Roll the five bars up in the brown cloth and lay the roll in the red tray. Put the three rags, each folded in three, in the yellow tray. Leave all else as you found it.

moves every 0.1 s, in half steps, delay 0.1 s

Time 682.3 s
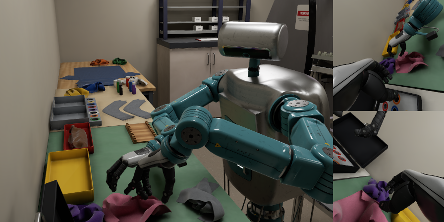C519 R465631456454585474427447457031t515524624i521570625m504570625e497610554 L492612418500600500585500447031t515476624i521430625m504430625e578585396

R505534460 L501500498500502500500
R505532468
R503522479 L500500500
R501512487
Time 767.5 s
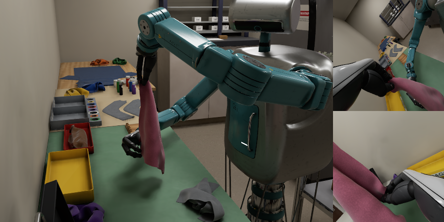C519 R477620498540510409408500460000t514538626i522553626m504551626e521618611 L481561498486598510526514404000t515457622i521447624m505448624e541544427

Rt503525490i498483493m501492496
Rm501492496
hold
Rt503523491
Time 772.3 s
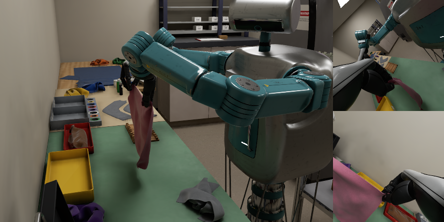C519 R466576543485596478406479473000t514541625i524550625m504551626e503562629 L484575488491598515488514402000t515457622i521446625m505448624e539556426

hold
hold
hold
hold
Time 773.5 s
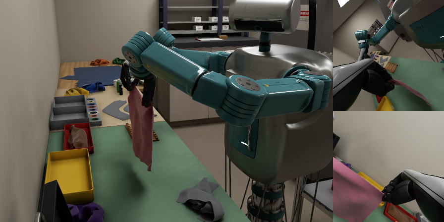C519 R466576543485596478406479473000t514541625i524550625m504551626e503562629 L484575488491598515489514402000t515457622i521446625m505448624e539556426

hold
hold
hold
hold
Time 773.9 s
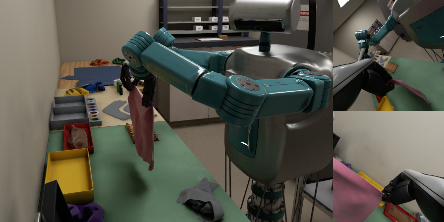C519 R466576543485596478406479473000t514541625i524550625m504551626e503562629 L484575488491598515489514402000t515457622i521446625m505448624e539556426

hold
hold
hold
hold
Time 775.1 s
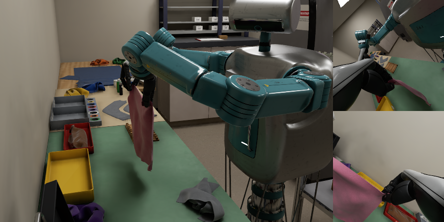C519 R466576543485596478406479473000t514541625i524550625m504551626e503562629 L484575488491598515489514402000t515457622i521446625m505448624e539556426

hold
hold
hold
hold
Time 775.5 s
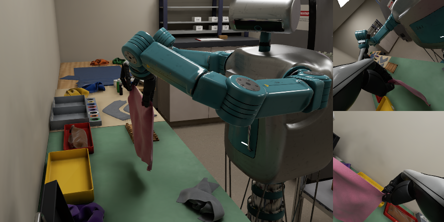C519 R466576543485596478406479473000t514541625i524550625m504551626e503562629 L484575488491598515489514402000t515457622i521446625m505448624e539556426

hold
hold
hold
hold
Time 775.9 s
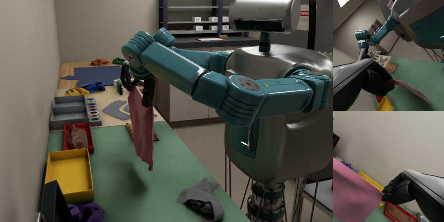C519 R466576543485596478406479473000t514541625i524550625m504551626e503562629 L484575488491598515489514402000t515457622i521446625m505448624e539556426

hold
hold
hold
hold
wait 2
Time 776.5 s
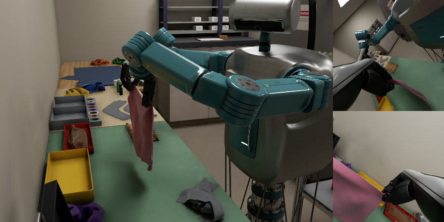C519 R466576543485596478406479473000t514541625i524550625m504551626e503562629 L484575488491598515489514402000t515457622i521446625m505448624e539556426

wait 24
R498498500 L498500499
R496498499 L495500497500498502500
R491500498499500502500 L491500496501492504500
R489500498499500504500 L486500495501488506500
R487500497501500506500 L485500495502488510500
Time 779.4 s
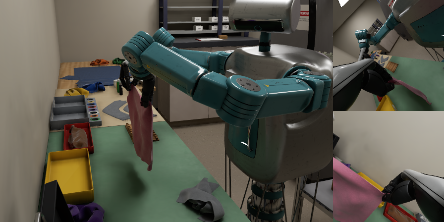C519 R465576543484596478406479473000t514541625i524550625m504551626e503562628 L482575488489598515491514401000t515457622i521446625m505448624e540556426

R485500495501500506500 L482500494502486510500e509496487
R485502495499500506500 L480500493502486510500e511494487
R485502495 L480498493502486510500
R485500495501498504500 L478500495502484510500t502487495
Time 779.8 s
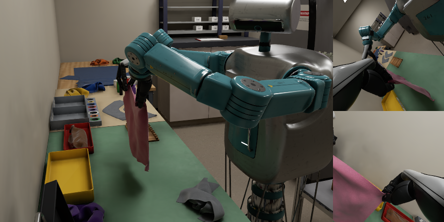C519 R462576542480596478407475473000t514541625i524550625m504551626e502563628 L478575487481597515500515401000t515457622i521446625m505448624e542556423

R485498495501498506500 L478500495503484512500
R483500496499500506500 L480502494503486512500
R485500495499500506500 L480500494500486510500
R485500495499500506500 L480500493500484510500
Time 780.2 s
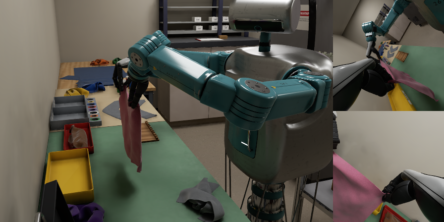C519 R458576541477595479408472473000t514541625i524549625m504551626e501563627 L473575486472595514510517402000t515456622i521446625m505448624e544556421

R485500495501500506500 L480500493502484510500
R485500495501498506500 L480502494502484510500
R485500495499498506500 L478500495502486510500
R483500498499500504500 L480500494502486510500
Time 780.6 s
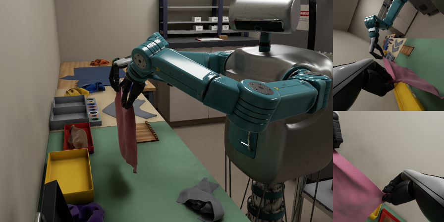C519 R454576540473594479410468472000t514541625i524550625m504551626e501564625 L469576484464593511520519404000t516456622i521446625m505448624e545557419

R483500496499500504500 L480500494503484512500
R485502495501500506500e497498497 L480502493503484512500
R485502495501500506500e498498499 L480502494502486510500
R485498495499500506500e500498500 L478500495502486510500m500505498
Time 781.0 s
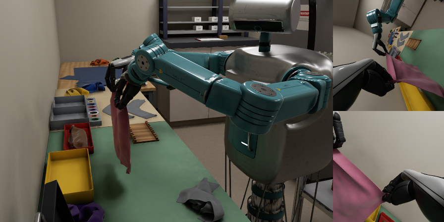C519 R451576539470593479411465472000t514541625i524550625m504551626e500564625 L464576483456589508529523407000t516456622i521446625m505447624e546558418

R485498495499498506500e500502498 L478498495502484510500i499511496
R485500495501498506500 L480500494500484510500
R485502495501500504500 L480502493500486510500t502487495
R485500497499500504500 L480500493502486510500i499511495e503494497
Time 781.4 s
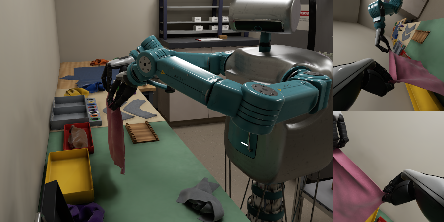C519 R447576538466592479413461471000t514541625i524550625m504551626e500565624 L459575482449586504537526411000t516456622i521447625m504447624e547558417

R487500499499500504500 L485500495502488510500t502486494e503494497
R491500498501500504500 L491500498501492506500
L495502497500496502500
R498500500 L497502497500498502500
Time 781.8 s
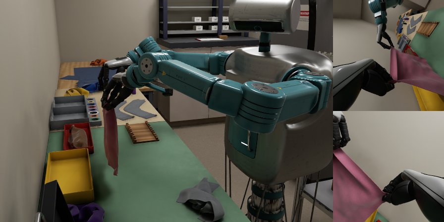C519 R444576537463591479414458471000t514541625i524550625m504551626e499565623 L455575481444583501543530415000t516456623i521447625m504447625e547557417

hold
L500500500
hold
hold
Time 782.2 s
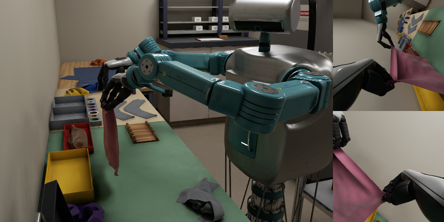C519 R444576537463591479414458471000t514541625i524550625m504551626e499565623 L455575480443582501543531415000t516456622i521447625m504447625e547557417

hold
hold
hold
L500500500 B500499500
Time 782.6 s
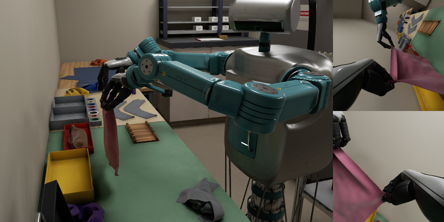C519 R444576537463591479414458471000t514541625i524550625m504551626e499565623 L455575480443582501543531415000t516456622i521447625m504447625e547557417

B501491500
B502479500
R497500505498500500500 B502473500
B502479500
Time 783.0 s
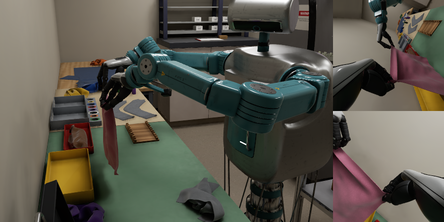C519 R443576540463591480414458471000t514541625i524550625m504551626e498565627 L454575484443582501543531415000t516456622i521447625m504447625e546557421

hold
hold
hold
hold
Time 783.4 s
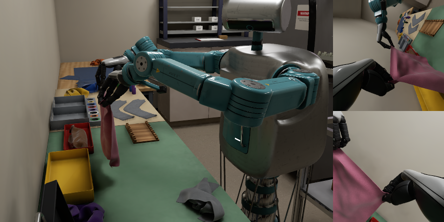C519 R441576546463590479414458471000t514541625i524550625m504551626e496565632 L451576489443582501543531415000t516456622i521447625m504447625e544557426

hold
hold
hold
L500500500
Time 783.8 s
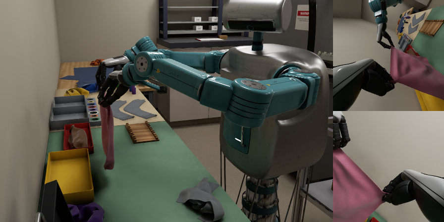C519 R441576546463590479414458471000t514541625i524550625m504551626e496565632 L452575489443582501543531415000t516456622i521447625m504447625e544557426

hold
hold
hold
L500498500
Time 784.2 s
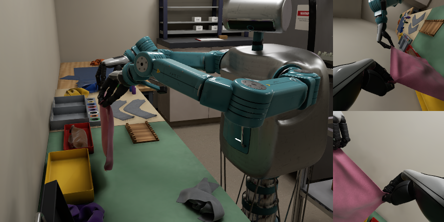C519 R441576546463590479414458471000t514541625i524550625m504551626e496565632 L452576489443582501543531415000t516456622i521447625m504447625e544557426

R500498500e498504499 Le500502498
Re496508499 L500498500e498508499
R500498500e493512498 Le495512497
Re491514498 L500496500e495512497
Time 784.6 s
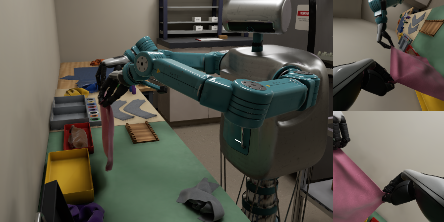C519 R441576546463590479414458471000t514541625i524550625m504551626e495566631 L452576490443582501543531415000t516456622i521447625m504447625e543558426

Re491516496 Le493516498
Re488518495 Le493518498
Re486520493 Le491520496
Re486524493 Le489524496
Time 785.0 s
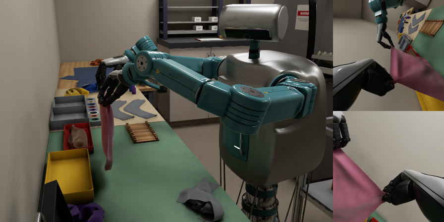C519 R441576546463590479414458471000t514541625i524550625m504551626e493570630 L452575490443582501543531415000t516456622i521447625m504447625e542561425

Re486522491 L500498498e489524498
Re486520493 Le489520498
Re486522491 Le489522498
Re486522491 Le489522498
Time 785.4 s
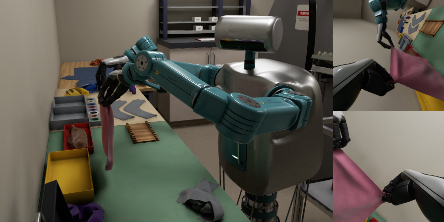C519 R441576546463590479414458471000t514541625i524550625m504551626e490574629 L452575489443582501543531415000t516456622i521447625m504447625e540566425

Re486520491 L500500500e489520498
R500502500e488518493 L500502500e489518498
Re490514494 Le492514500
hold
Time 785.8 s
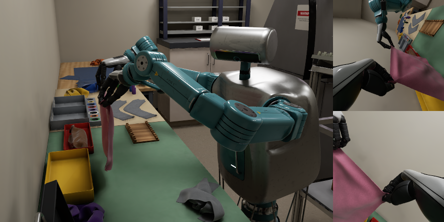C519 R441576546463590479414458471000t514541625i524550625m504551626e487579627 L452575489443582501543531415000t516456622i521447625m504447625e537571425

Re495508497 Le496508499
L500502500
hold
hold
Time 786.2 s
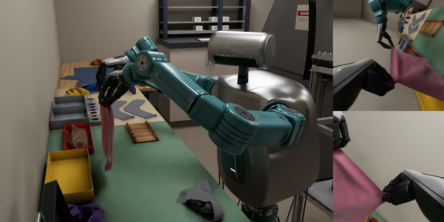C519 R441576546463590479414458471000t514541625i524550625m504551626e486581626 L452576489443582501543531415000t516456622i521447625m504447625e536572425

L502500500
hold
hold
hold
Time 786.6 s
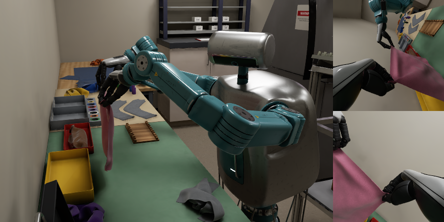C519 R441576546463590479414458471000t514541625i524550625m504551626e486580626 L452575489443582501543531415000t516456622i521447625m504447625e536572425

hold
hold
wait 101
R498500500
R496500501 L498502499
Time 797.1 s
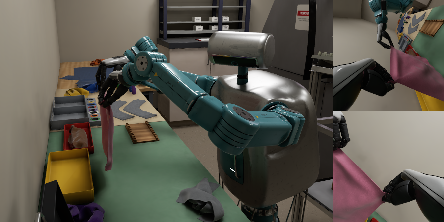C519 R441576546463590479414458471000t514541625i524550625m504551626e486580626 L452575489443582501543531415000t516456622i521447625m504447625e536572425

R491498498 L493506498
R487496497 L489508496
R483494498 L485508497
R481494496 L483508496
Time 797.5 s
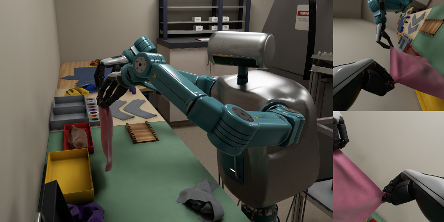C519 R439576545463590479414458471000t514541625i524550625m504551626e486580625 L450576489443582501543531415000t516456622i521447625m504447625e536573425

R478496495 L480508494
R476498495 L478506493
R474500496 L476502493
R474500494 L476502493
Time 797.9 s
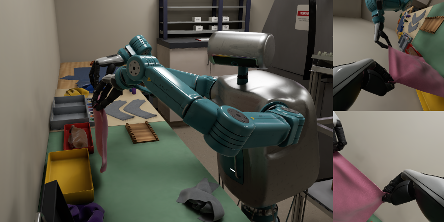C519 R434575544463590479414458471000t514541625i524550625m504551626e485580623 L446578488443582501543531415000t516456622i521446625m504447625e534574427

R476500493 L473502492
R476500493 L473502490
R474500494 L473502492
R474500494 L475502492
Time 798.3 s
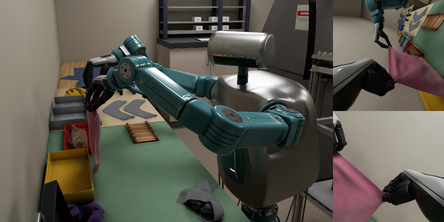C519 R429575543463590479414458471000t514541625i524550625m504551626e484580621 L440578487443582501543531415000t516456622i521446625m504447625e531575429

R476500493 L476502493
R476500493 L476502493
R478502495 L478504493
R481502496 L482504494
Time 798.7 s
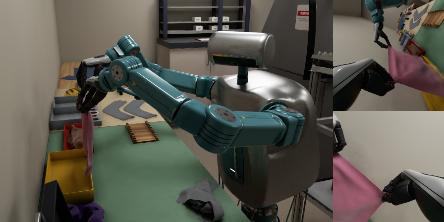C519 R423575541463590479414458471000t514541625i524550625m504551626e482581618 L435579485443582501543531415000t516456622i521446625m504447625e528575433

R485504495 L485506495
R487504497 L486506495
R487506497 L486508495
R489506496 L489508496
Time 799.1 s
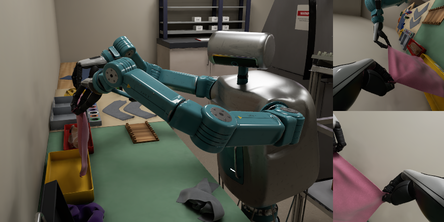C519 R420576540463590479414458471000t514541625i524550625m504551626e482581616 L432580484443582501543531415000t516456622i521446625m504447625e526576435

R491508498 L491510496e499498502
R494510499 L493512498
R496514501 L496514499
R496516501 L498518499
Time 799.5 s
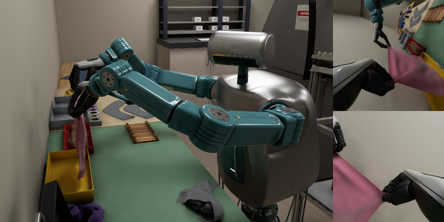C519 R418578540463590479414458471000t514541625i524550625m504551626e482582615 L429582484443582501543531415000t516456622i521446625m504447625e525576436

R498518500 L498518499
R500516500 L500518498
R500516500e501502506 L500516500
R500514500 L500514500
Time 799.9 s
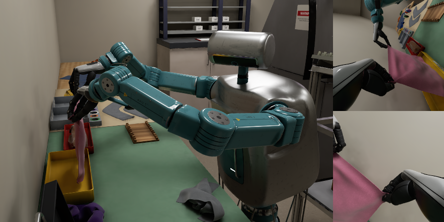C519 R417581540463590479414458471000t514541625i524550625m504551626e482584616 L429586483443582501543531415000t516456622i521446625m504447625e526579435

R500508500 L500510498
R500506500 L500506498
hold
hold
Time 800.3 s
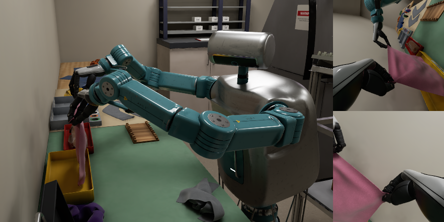C519 R417583539463590479414458471000t514541625i524550625m504551626e482584617 L429588483443582501543531415000t516456622i521446625m504447625e526580434

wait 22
L500502500
R500502502
R499506502 L500506498
R498510500 L500510498
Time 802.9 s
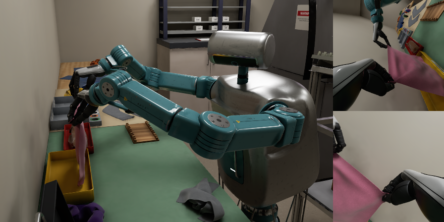C519 R417584539463590479414458471000t514541625i524550625m504551626e482585617 L429588484443582501543531415000t516456622i521446625m504447625e526580434

R498512500 L498512499
R498512500 L498512499
R498510500 L498512499
R498510499 L498512499
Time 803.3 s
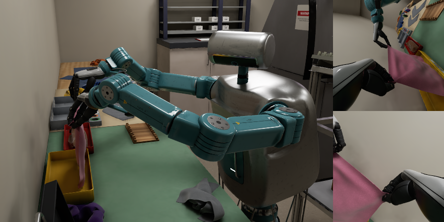C519 R417586540463590479414458471000t514541625i524550625m504551626e482586617 L429591483443582501543531415000t516456622i521446625m504447625e526581434

R496512499 L496510499
R494512499 L493510498
R492508500 L491510498
R491506498 L491508496
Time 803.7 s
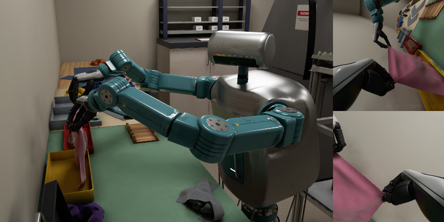C519 R416589539463590479414458471000t514541625i524550625m504551626e482587617 L428593483443582501543531415000t516456622i521446625m504447625e525583434

R491508498 L491506496
R489508498 L491508496
R489508498m500491495 L489508496
R489508496 L489508496
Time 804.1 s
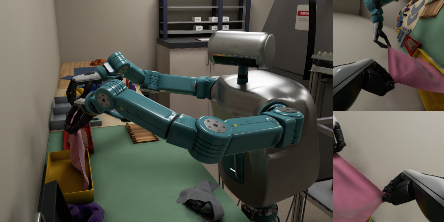C519 R414590539463590479414458471000t514541625i524550625m504551626e481588616 L426595482443582501543531415000t516456622i521446625m504447625e524584436

R489510496 L491510496
R489512496 L489512496
R489512496 L489512496
R489510498 L489512496
